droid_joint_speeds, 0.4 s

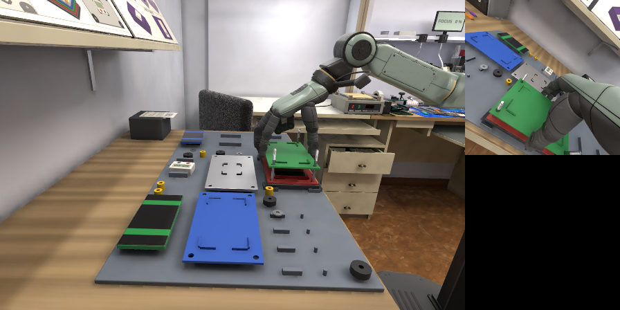R joints -10 -5 115 -2 -73 2, 528 94 66, 1 0 -100, 99 14 1, 103, tips 19 -4 149, 31 118 150, 8 118 150, -14 52 68. Torso joints 709. Base. Camera 570 716 281, 14 -92 -36, -99 -16 3

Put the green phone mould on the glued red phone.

[0.00, -0.02, -0.11, 0.00, 0.14, 0.00, 0.24, 0.000, 0.000, 0.000, 0.000, 0.000, 0.000, 0.000, 0.000, 0.000, 0.000, 0.000, 0.000, 0.000, 0.000, 0.000, 0.000]
